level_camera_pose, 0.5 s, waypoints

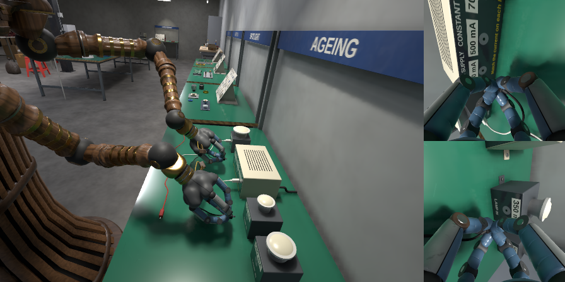R 92 516 468, 74 66 -10, 38 -53 -76, 5, tips 0 -17 176, 6 -4 171, -2 8 172, -17 4 177. L 87 516 807, 75 65 12, -34 53 -77, 5, tips 0 17 177, 6 4 171, -3 -7 172, -17 -4 177. Camera 586, 4 48 88, 100 -8 0
R523629367574566490538447424005t500500500i500500500m500500500r500500500 L522629452575565512466553423005t500500500i500500500m500500500r500500500

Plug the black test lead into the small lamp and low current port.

R527630368575566491539447425000t501520487i490504493m503488492r518485488 L525630452575565512465553423000t501481488i490496493m503513492r521514487
